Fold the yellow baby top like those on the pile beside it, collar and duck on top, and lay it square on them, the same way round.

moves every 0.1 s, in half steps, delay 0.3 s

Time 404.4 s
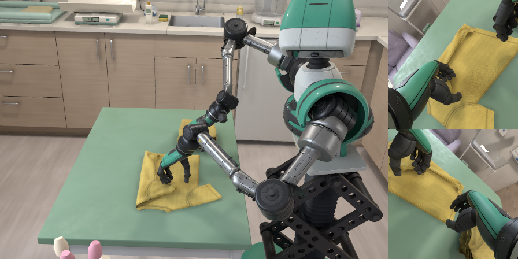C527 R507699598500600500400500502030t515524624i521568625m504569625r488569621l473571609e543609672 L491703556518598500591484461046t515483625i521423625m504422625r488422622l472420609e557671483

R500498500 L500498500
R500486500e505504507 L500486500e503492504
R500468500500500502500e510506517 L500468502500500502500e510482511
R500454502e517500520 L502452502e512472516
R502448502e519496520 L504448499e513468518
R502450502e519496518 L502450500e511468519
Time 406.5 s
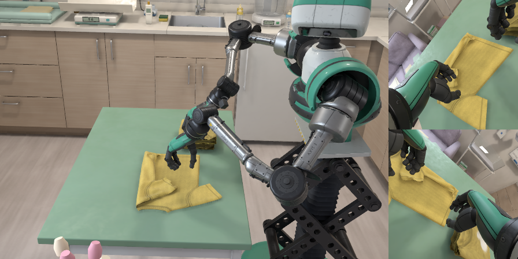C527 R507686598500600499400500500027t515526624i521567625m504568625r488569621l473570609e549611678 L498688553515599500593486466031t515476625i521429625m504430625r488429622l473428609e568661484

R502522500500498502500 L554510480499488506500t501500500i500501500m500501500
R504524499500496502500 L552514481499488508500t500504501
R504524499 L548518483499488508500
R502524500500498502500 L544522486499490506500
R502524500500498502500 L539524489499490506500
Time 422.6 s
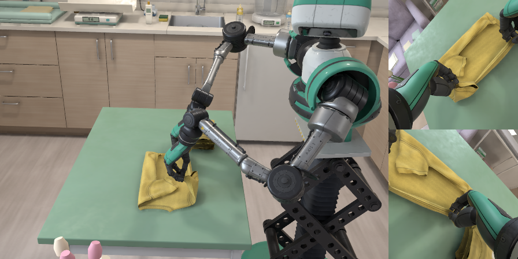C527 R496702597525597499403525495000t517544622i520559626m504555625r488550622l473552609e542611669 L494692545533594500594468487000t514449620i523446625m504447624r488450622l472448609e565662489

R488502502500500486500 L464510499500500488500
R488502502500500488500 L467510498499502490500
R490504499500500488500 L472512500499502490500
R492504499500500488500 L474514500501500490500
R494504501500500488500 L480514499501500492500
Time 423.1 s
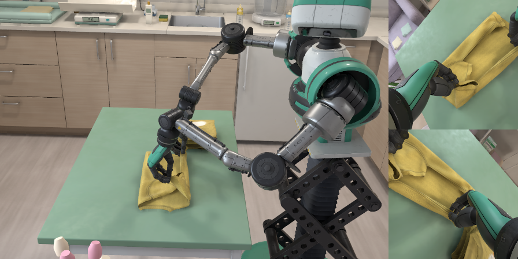C527 R493702597538592499408538495000t517544622i520558626m504555625r488550622l473552609e540612664 L482695545545589499588455486000t514449620i523446625m504447624r488450622l472448609e553657499

R494506501501500490500 L486514500499502492500
R496506499501500490500 L490512501499502492500
R498504500501500492500 L494512499501500492500
R498504500499500492500 L496512499501500494500
R498506500499500494500 L498512500499500496500
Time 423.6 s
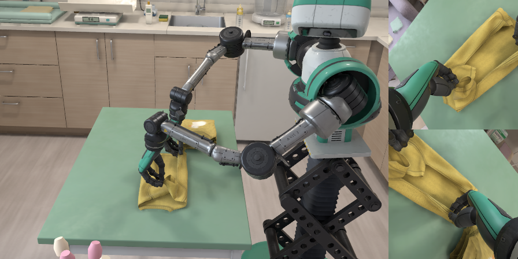C527 R491703597548588499412548495000t517544622i520558626m504555625r488550622l473552609e539615661 L478698546553585499583447485000t514449620i523446625m504447624r488450622l472448609e548653506

R500504500499500496500 L498506500499500496500
hold
hold
hold
hold
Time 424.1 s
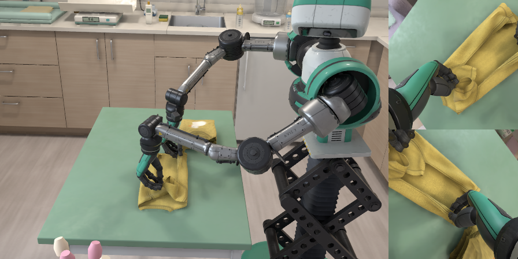C527 R491704597552585499415552495000t517544622i520558626m504555625r488550622l473552609e538616659 L477701546557582499581443485000t514449620i523446625m504447624r488450622l472448609e546652508

L500500500
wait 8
R498500500502500498500 L496498501500500498500
R496500501501500496500 L490498499
R494500501499500496500 L484498498499500496500
R492500501499500496500 L480498499499500494500
R492502501499500494500 L478498501499500494500
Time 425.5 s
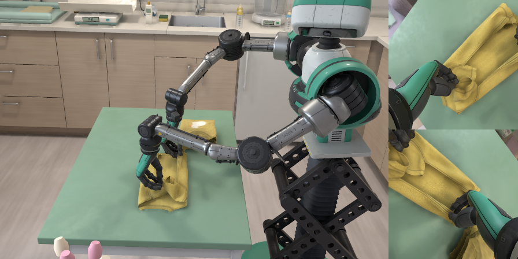C527 R491704597553585499415553495000t517544622i520558626m504555625r488550622l473552609e538617658 L476700546558582499580443485000t514449620i523446625m504447624r488450622l472448609e545651510

R492502499499500494500 L478500499499500494500
R490502499501500494500 L478500499501500494500
R490500501501500494500 L478500501501500494500
R492500501 L480502501499500496500
R492500501499500496500 L486502500
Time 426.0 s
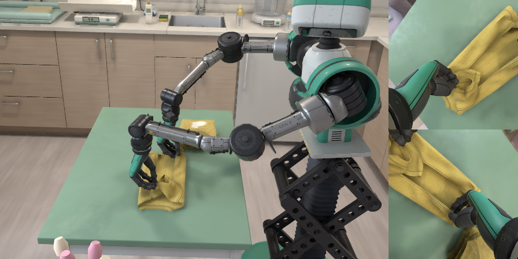C527 R489704597557582499418557494000t517544622i520558626m504555625r488550622l473552609e537618656 L471700546562578499577438485000t514449620i523446625m504447624r488450622l472448609e540644516

R494500501499500496500 L494500497498500498500
R496500501499500496500
R498500498
hold
L500500500
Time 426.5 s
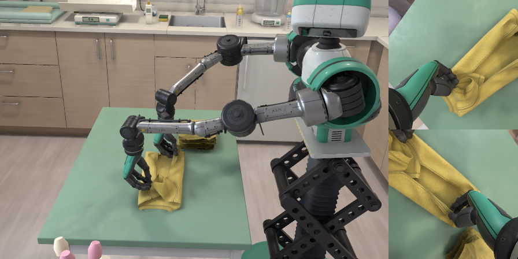C527 R486704597561580499421560494000t517544622i520558626m504555625r488550622l473552609e536620652 L468701546566575499574435485000t514449620i523446625m504447624r488450622l472448609e534629530

hold
L500500500500500502500
R498498502500500502500t501516493i500485494m500495497r500502500l500502500 L498500502501500506500t503491495i498510495m500504498r500498500l500498500
R496498501501500506500t499502499i500494498m500500499r500506500l500505500 L504500501501500510500t501504501i498503498m500499500r500494500l500494500
R496496499501500508500t498491502i500501499m500505500r500507500l500507500 L508498499500500514500t501517504i499495500m500493501r500493500l500490500
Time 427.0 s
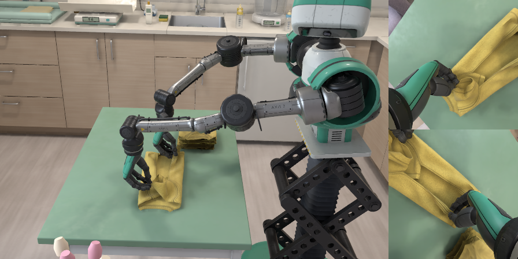C527 R486704597561579499421561494000t517544622i520558626m504555625r488550622l473552609e536620652 L467701546565576499575435485000t514449620i523446625m504447624r488450622l472448609e535630529

R498496498501500508500t498490502i500500499m500503500r500507500 L506498499500500514500t501516505i499497501m500495502r500494500l500494500
R498498500499500506500t498487502i500505500m500506500r500507500l500506500 L502498500500500514500t501517504i500493501m500492501r500492500l500493500
R498498502499500506500t499494501i500503500m500503500l500505500 L498498502502500512500t500507501i499496500m500497500r500495500l500497500
R496498503501500508500t500495500i500505500m500505500r500505500l500507500 L498498500502500512500t500506500i499494500m500495500r500494500l500494500
R496498499501500508500 L498496500500500514500t500503500
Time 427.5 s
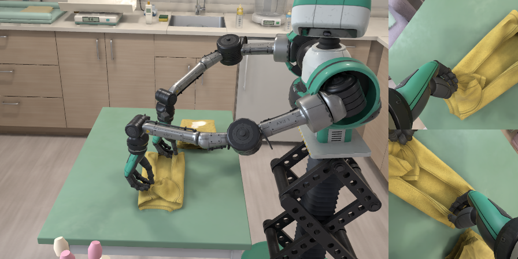C527 R485704597557582499418557495008t515536624i521559625m504559625r488558622l472559609e537619654 L468701546557582499581444485006t515463624i522442625m504442625r488443621l472439609e540645516

R494496499499500506500 L498496500500500512500
R492494499499500506500 L496492501501500510500
R490490499499500508500 L496488501501500510500
R488488500501500510500 L496484501499500510500
R488484502501500510500 L496482501500500512500
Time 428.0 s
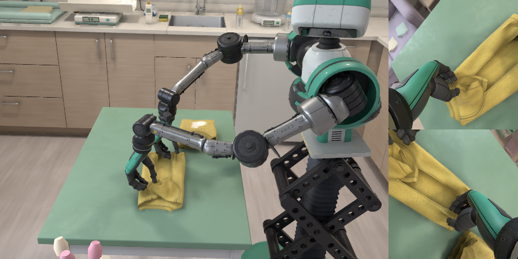C527 R483704598552586499414551495020t515529624i521564625m504565625r488564622l472567609e537618655 L466700546547588499587454485020t515471625i521435625m504436625r488435621l472433609e544649511

R488482502499500510500 L496480499500500514500
R488478502500500512500 L498478498500500514500
R490474501500500512500 L500478502500500514500
R494472501500500512500 L502478502500500514500e511504476
R496472501499500510500 L504476499502500512500
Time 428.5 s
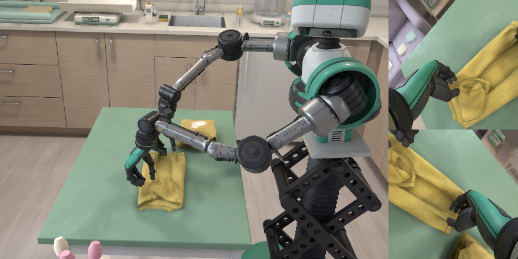C527 R480701598545590499411544495020t515529624i521564625m504565625r488565622l472567609e537615656 L465696546537593499592463485020t515471625i521435625m504436625r488435622l472433609e546651507

R496476501499500508500 L504480499501500510500
R496480501501500506500 L504484501501500508500
R500488500501500504500 L502490500
hold
hold
